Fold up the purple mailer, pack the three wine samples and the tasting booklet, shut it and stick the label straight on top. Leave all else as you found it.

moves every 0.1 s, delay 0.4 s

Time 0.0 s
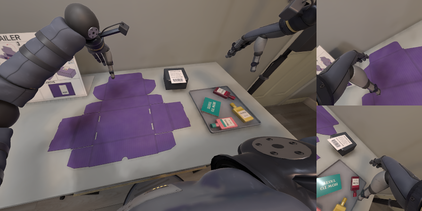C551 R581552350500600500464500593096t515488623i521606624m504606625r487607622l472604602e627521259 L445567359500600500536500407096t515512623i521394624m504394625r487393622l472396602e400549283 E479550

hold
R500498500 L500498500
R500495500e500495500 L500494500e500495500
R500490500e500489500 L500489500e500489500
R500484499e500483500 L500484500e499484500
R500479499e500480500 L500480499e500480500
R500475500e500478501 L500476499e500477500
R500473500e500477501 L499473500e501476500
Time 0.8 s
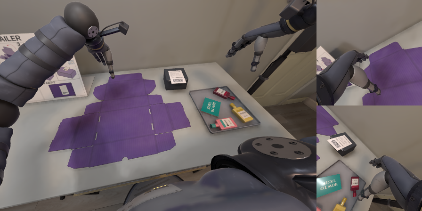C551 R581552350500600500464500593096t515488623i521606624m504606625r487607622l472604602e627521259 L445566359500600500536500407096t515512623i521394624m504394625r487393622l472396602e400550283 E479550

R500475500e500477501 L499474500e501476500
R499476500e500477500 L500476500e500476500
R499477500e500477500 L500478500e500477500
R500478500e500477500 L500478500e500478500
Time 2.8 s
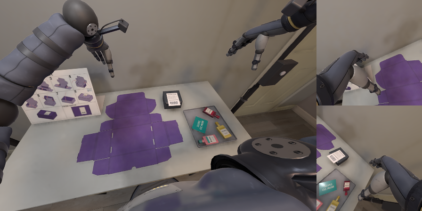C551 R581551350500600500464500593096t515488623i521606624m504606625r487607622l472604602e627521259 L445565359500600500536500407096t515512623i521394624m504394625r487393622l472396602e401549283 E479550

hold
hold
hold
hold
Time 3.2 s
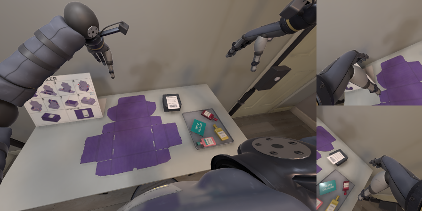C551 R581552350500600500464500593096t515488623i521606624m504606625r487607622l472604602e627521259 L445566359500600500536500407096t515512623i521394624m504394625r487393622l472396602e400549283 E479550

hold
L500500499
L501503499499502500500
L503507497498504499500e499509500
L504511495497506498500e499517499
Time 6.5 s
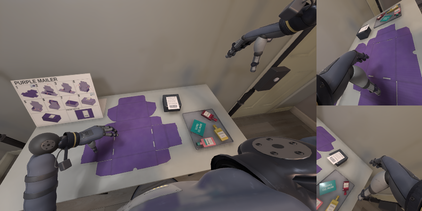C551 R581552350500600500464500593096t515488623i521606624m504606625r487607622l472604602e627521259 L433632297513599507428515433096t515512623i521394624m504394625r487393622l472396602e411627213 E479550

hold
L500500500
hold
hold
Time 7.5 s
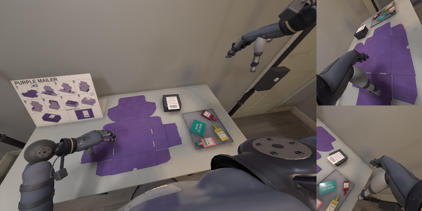C551 R581552350500600500464500593096t515488623i521606624m504606625r487607622l472604602e627521259 L432634293511599509425514435096t515512623i521394624m504394625r487393622l472396602e412627207 E479550

R482526506498488497500e502519525
R478529505497487497500e501521528
R475533504497486497500e500525529
R472536503498484497500e499530530
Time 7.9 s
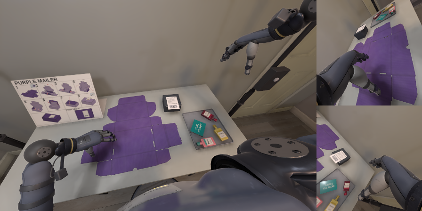C551 R577557351503600498457503590096t515488623i521606624m504606625r487607622l472604602e628523264 L432634293511599509425514435096t515512623i521394624m504394625r487393622l472396602e412627207 E479550

R470539501499483497500e497535530
R468540499499483498500e495539529
R466541497499482500500
R464541494499482501500
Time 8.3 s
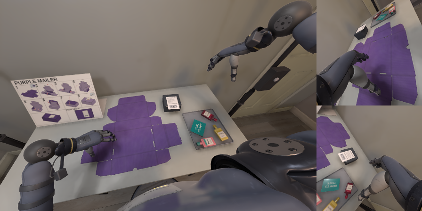C551 R568570353508600495441509580096t515488623i521606624m504606625r487607622l472604602e628532276 L431634293511599509425514435096t515512623i521394624m504394625r487393622l472396602e412627207 E479550

R463542491500483501500e487552521
R463541488501483502500e483556517
R463539486501484504500e481558510
R463536484502486505500e478557505
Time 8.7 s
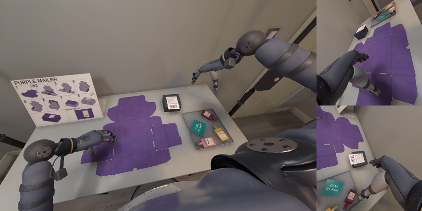C551 R555587353512599496422512562096t515488623i521606624m504606625r487607622l472604602e626549288 L432634293511599509425514435096t515512623i521394624m504394625r487393622l472396602e412627207 E479550

R464534482502487506500e476558498
R465531481502489506500e473557493
R466528480502491506500e471554488
R468525479502492507500e470551482
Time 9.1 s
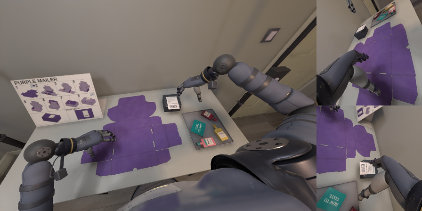C551 R539605348509600499409509540096t515488623i521606624m504606625r487607622l472604602e619573295 L432634293511599509425514435096t515512623i521394624m504394625r487393622l472396602e412627207 E479550

R472522479502494507500e469548477
R475520480502496507500e469544473
R477517481501498506500e468538471
R480515482501499506500e468532470
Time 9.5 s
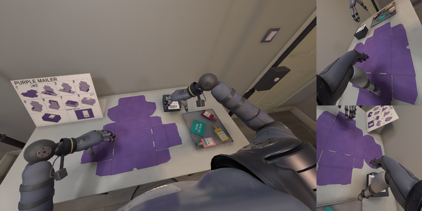C551 R523619340501600503403500525096t515488623i521606624m504606625r487607622l472604602e607597293 L432634293511599509425514435096t515512623i521394624m504394625r487393622l472396602e412627207 E479550

R483513483501500505500e470528469
R486512484500501504500e471524470
R488509486500502504500e473519471
R490508488500502503500e476515473
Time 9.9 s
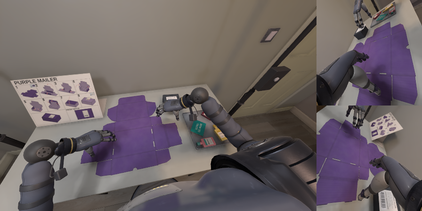C551 R512627332490599505402489518096t515488623i521606624m504606625r487607622l472604602e594616282 L432634293511599509425514435096t515512623i521394624m504394625r487393622l472396602e412627207 E479550

R492508489500502502500e478511476
R494506490499502502500e481509479
R495505492499502502500e484506482
R497504494e488504486
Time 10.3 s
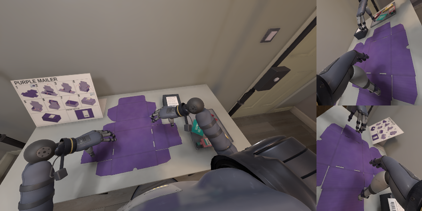C551 R505632325483598505403482519096t515488623i521606624m504606625r487607622l472604602e582627268 L432634293511599509425514435096t515512623i521394624m504394625r487393622l472396602e412627207 E479550

R498503496500501500500e492502491
Re496502495
hold
hold
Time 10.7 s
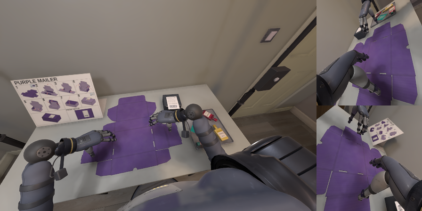C551 R502635321480598505405480523096t515488623i521606624m504606625r487607622l472604602e574631259 L432634293511599509425514435096t515512623i521394624m504394625r487393622l472396602e412627207 E479550

Lt505497501i500497499m500499500
Lt534476501i501487494m500492499r500497499
Lt557446489i503478488m500478495r499488496l498496497
Lt553420469i505468477m500465486r497476488l494493495
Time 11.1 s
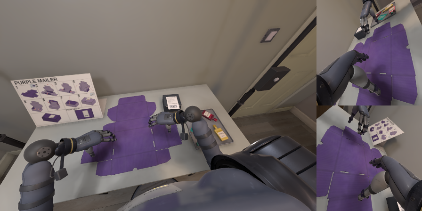C551 R502636320480598505405480523096t515488623i521606624m504606625r487607622l472604602e571631256 L432634293511599509425514435096t515512623i521394624m504394625r487393622l472396602e412627207 E479550

Lt515412454i505475479m500468484r496473484l491487489
Lt485434461i503485486m500480486r497481487l490484486
Lm501490491r498488490l494489489
Lt490488492i500497496m501493493r499491491l497494493
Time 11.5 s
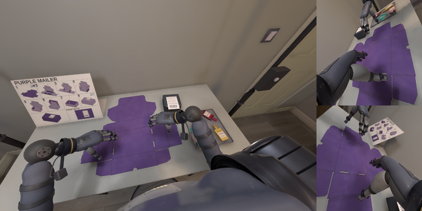C551 R502636320480598505405480523096t515488623i521606624m504606625r487607622l472604602e571631256 L432634293511599509425514435085t562478620i523379617m504378623r487385619l471395602e412627207 E479550

Lt493495498i500497496l499497496
Rt505503501i500503499 Ll498495494
Rt534524502i501513494m500508499r500503499 Ll499496495
Rt557554489i503522488m500522494r499512496l498504497
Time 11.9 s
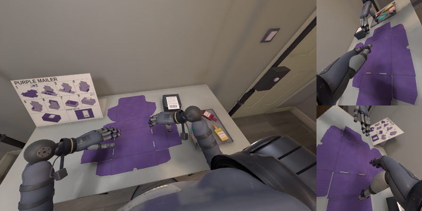C551 R502636320480598505405480523096t515488623i521606624m504606625r487607622l472604602e571631256 L432634293511599509425514435029t560399576i527359601m504350606r483360603l462381591e412627207 E479550

Rt553580469i505532477m500535486r497525488l494507495 Ll499498497
Rt515588454i504526479m500532484r496528484l491513489 Lt501500500
Rt485566461i503515486m501521486r497519486l490516486
Rt478536478m501512489r498510491l494511489
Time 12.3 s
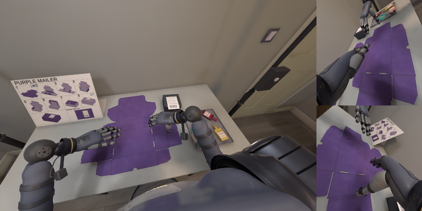C551 R502636320480598505405480523096t536500625i522613621m504611625r487608621l472604602e571631256 L432634293511599509425514435028t556396575i526360601m505347602r483355597l461379588e412627207 E479550

Rt488512492i501503496m500507493r499507493
Rt493505498r499506493l499503496 Lt498499500
Ri500501498l498505494 E509502
E531506
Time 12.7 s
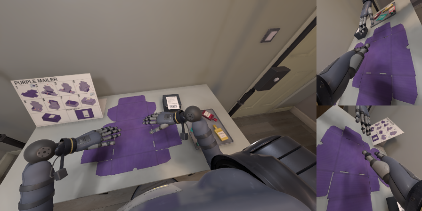C551 R502636320480598505405480523034t566596579i526642600m504648608r484638605l463617592e571631256 L432634293511599509425514435029t557397575i526360601m505347602r483355597l460380588e412627207 E479550

Lt500500499 E559512
Rt501500499 Lt501500500 E577515
Rr500500501l501500500 Lt501500500 E573515
Rt500500499l501500500 E549510
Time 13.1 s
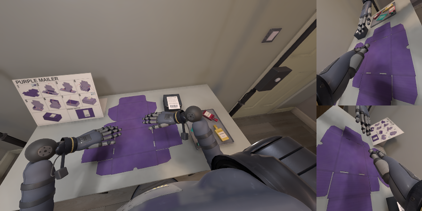C551 R503636320480598506405480525030t556604575i527644597m504653602r483644598l461620589e572631255 L433634295511599509424514436028t556396575i526360601m505347602r483355597l460380588e412627209 E480550

Rt499500500 Lt499500500
Rl499500500 Lt498499500
Rl499500500 Lt496499500
Rr500500499 Lt495498500l500498497
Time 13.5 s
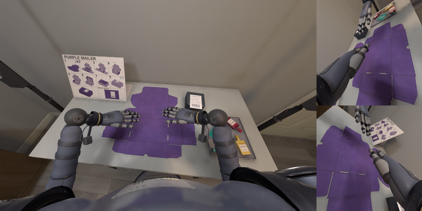C554 R529635316483598511417480551030t556604574i527643597m504653602r482645597l461621588e576630234 L454633312513599505409514461028t557396574i526360601m505347602r483355597l460379588e410626236 E497554

Rl500501499 Lt499500500
Lt502501500
Rr500501500 Lt503501500 B500500499
Rl500501499 B499500492
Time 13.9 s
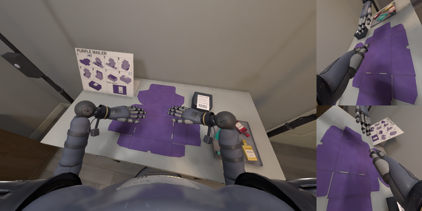C555 R534635315483598512419480556029t555604574i527643597m504653602r483644598l460620589e576630230 L459633314513599505407514466027t554395574i526360601m505347602r483355597l460379588e410625241 E500554

B497500478
L501500500 B494500463
R501500499500500501500l500500499 B492500450
L502499499 B491500440
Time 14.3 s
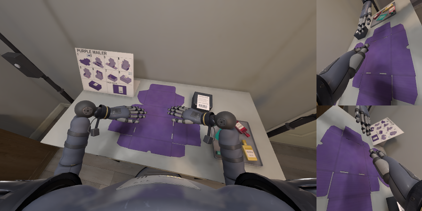C555 R534635315483598512419480556029t555604574i527643597m504653602r482645597l461621588e576630230 L459633314513599505407514466028t555396574i526359601m505347602r483355597l461380588e410625241 E500554

R501500499 B490501432
Rl500499500 B488501427
Rl499503496 B488501426
B489501427
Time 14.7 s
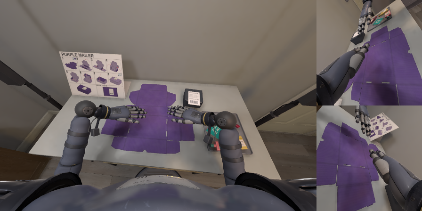C555 R534635314483598512420479556029t555604574i527643597m504653602r482645598l461621588e576630232 L459633314513599505407514466028t556396574i526359601m505347602r483355597l461380588e410625239 E500554

L500500500 B489501430
R500500500 B490501437
B492500447
B494500459
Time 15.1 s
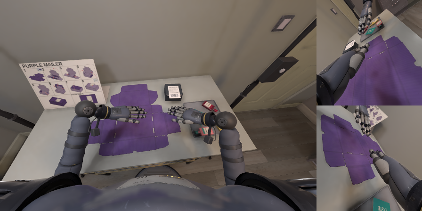C555 R534635314483598512420479556029t555604574i527643597m504653602r482645598l461619590e576630233 L459633314513599505407514466028t556396574i526359601m505347602r483355597l461380588e410625239 E500554

R499500501 L499500500 B495500472
B497500486
R498500501 L498500500 B494500497
B483500501
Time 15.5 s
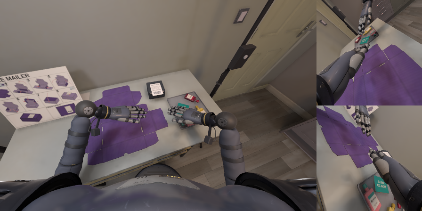C555 R534634314483598512420479556029t555604574i527643597m504653602r482645598l461620588e576630232 L459633315513599505407514466028t556396574i526359601m505347602r483355597l461380588e410625240 E500554

B467500501
B454500500
R501497494 B446500500
B443500501
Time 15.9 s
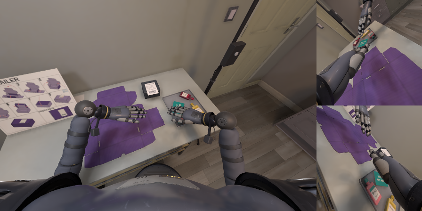C555 R533635314483598512420479556029t555604574i527643597m504653602r482645598l461620588e576630230 L459633314513599504407514466028t556396574i526359601m505347602r483355597l461380588e410625241 E500554

B447500501
B456500500
B469500500
B484500500
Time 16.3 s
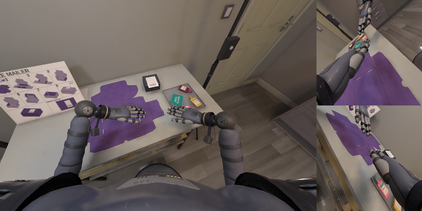C555 R533634315483598512420479556029t555604574i527643597m504653602r482645598l460621588e576630234 L459633315513599505407514466028t556396574i526359601m505347602r483355597l461380588e410625245 E500554

B496500506
B501500519
R499501502 B501500537
L499500498 B500500552
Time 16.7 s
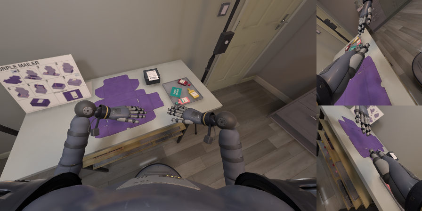C555 R534634315483598512420479556029t555604574i527643597m504653602r482645598l460621588e576630232 L459632315513599505407514466028t556396574i526359601m505347602r483355597l461380588e410625243 E500554

R498499498 B500500562
L498499498500499500500 B500500568
L499500501 B500500568
R500500501 B500500562
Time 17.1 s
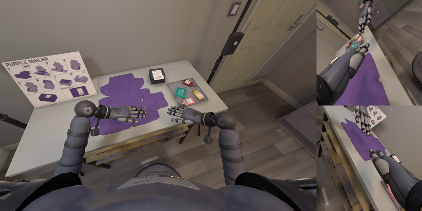C555 R533635314483598512420479556029t555604574i527643597m504653602r482645598l460621588e576630228 L459633314513599504407514466028t556396574i526359601m505347602r483355597l461380588e410625242 E500554

B500500551
B500500537
R501500499 B500500520
L502500500
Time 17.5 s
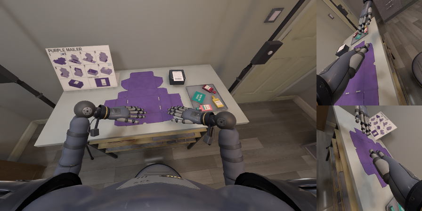C555 R533635315483598512420479556029t555604574i527643597m504653602r482645598l460621588e576630228 L458633314513599504407514465028t556396574i526359601m505347602r483355597l461380588e411625242 E500554

R502500500 L503500501
hold
hold
hold
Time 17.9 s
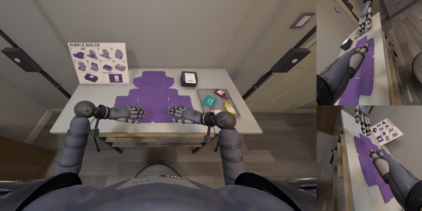C555 R533634315483598512420479556029t555604574i527643597m504653602r482645598l460621588e576630230 L458633314513599505407514465028t556396574i526359601m505347602r483355597l461380588e410625241 E500554

R486510512501501502500 L489507515500501499500
R473521525503502503500e494502511 L478515530500503499500
R467525531503502504500l500499500e495502514 L472519537500503499500
R468525531503502504500e497501516 L472519537501503499500
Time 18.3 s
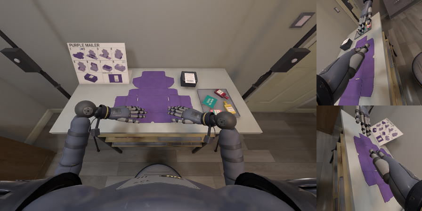C555 R533634314483598512420479556029t555604574i527643597m504653602r482645598l460621588e576630230 L459633314513599505407514465028t556396574i526359601m505347602r483355597l461380588e410625241 E500554

R468525530504502504500e499500519 L473517536501503499500
R468525529504502504500l499504495e499499521 L474517535501503499500
R468525529504502505500e498499523 L474518535501503499500
R467525530504502505500e498498525 L473518536501502499500
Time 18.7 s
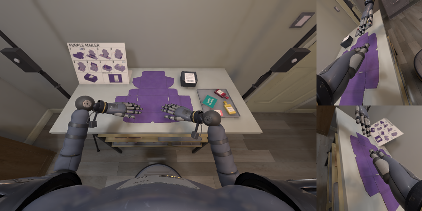C555 R523643324479597515422474557029t555604574i527643597m504653602r482645598l461620589e574631234 L450639326515599504406515469028t556396574i526359601m505347602r483355597l461380588e408624247 E500554

R467525530504503504500e495497527 L473518536501502499500
R470523528504503504500e495496528 L473518535501503499500
R481515517e498497519 L474518535501503500500
L475517533500502500500
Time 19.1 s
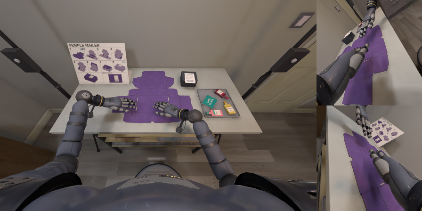C555 R508653337473594520425466558029t555604574i527643597m504653602r482645598l460620588e573630244 L438647342517598504405517473028t556396574i526359601m505347602r483355597l461380588e406620259 E500554

L485510520500501500500
L495503506
hold
hold
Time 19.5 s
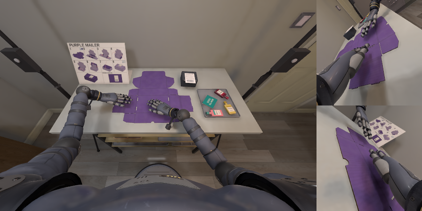C555 R498661346470592525428462558029t555604574i527643597m504653602r482645598l460621588e571629254 L427654357519598504404519477028t556396574i526359601m505347602r483355597l461380588e407613274 E500554

hold
hold
R500508500 L499508499
R500517500 L499517499
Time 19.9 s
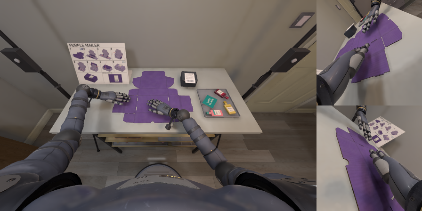C555 R498661347470592525429461558029t555604574i527643597m504653602r482645598l460621588e571629254 L424656361519598504404519478028t556396574i526359601m505347602r483355597l461380588e407608281 E500554

R499521500500499500500 L499521499
R499519501 L499519499
R500511501 L500512499
R500506499 Lm500501500
